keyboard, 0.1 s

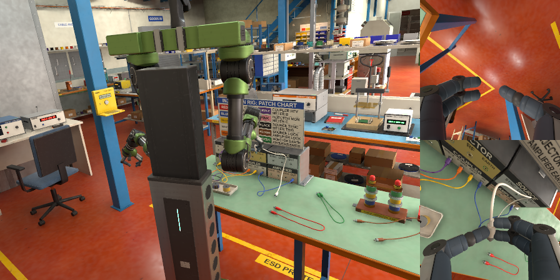R 202 602 1488, 38 89 24, 92 -39 -2, 4, tips 0 -9 126, 12 12 130, -12 12 131. L -555 725 1704, -2 96 27, -100 0 -8, 27, tips 0 22 130, 12 -22 131, -12 -21 131. Base. Camera 838, -3 33 94, 100 9 0

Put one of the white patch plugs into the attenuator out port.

R> a9 f7 w9 q7 l2 x4 L> x1
